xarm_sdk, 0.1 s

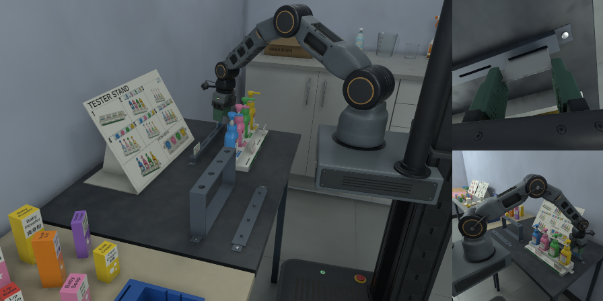R 555 -271 73, 11 -3 -99, -25 -97 0, 52. Base. Camera 229 1121 609, 19 -88 -44, -97 -22 2
arm.set_servo_cartesian([555.3, -271.3, 73.5, -180.0, -6.4, -14.7])
arm.set_gripper_position(469)
base.move(0.0, 0.0, 0.0)

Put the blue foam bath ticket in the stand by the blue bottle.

arm.set_servo_cartesian([552.6, -269.0, 122.4, -179.9, -6.3, -14.7])
arm.set_gripper_position(379)
